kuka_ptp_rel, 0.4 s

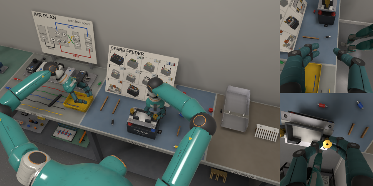R joints 113 44 -97 83 -68 77 -49, 509 -85 1011, 0 -1 -100, 28 -96 1, 14, tips 0 -16 145, 12 15 146, -12 16 147. L joints 65 81 -47 89 -54 78 -154, 482 286 1044, 5 -62 -78, -100 -9 1, 37, tips 0 27 145, 12 -27 147, -12 -26 147. Torso joints 481. Base. Camera -178 -278 2054, 59 23 -77, 33 -94 -3

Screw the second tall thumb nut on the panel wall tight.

R: PTP_REL {A1 2.96, A2 -1.07, A3 -5.73, A4 -1.41, A5 4.72, A6 -2.98, A7 43.21}
R: GRIP(0.5)
R: SET_thumb({thumb_x 0.0, thumb_y -2.6, thumb_z 1.8})
R: SET_index({index_x 0.0, index_y 0.8, index_z 1.8})
L: PTP_REL {A1 -0.12, A2 -0.26, A3 -0.17, A4 -0.24, A5 -0.09, A6 0.01, A7 -0.10}
L: GRIP(36.8)
SET_torso({t1 0.9})
